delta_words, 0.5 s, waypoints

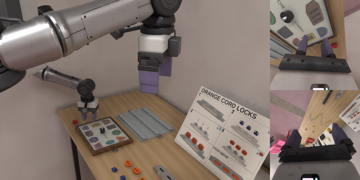R 43 219 549, 0 100 0, 36 0 93, 94. L -255 699 1220, 0 100 0, -99 0 17, 42. Base. Camera 778, -1 41 91, 100 2 0

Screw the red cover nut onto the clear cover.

R right 0 tipaway 0 L left 92 down 17 away 71 ccw 36 B500500500
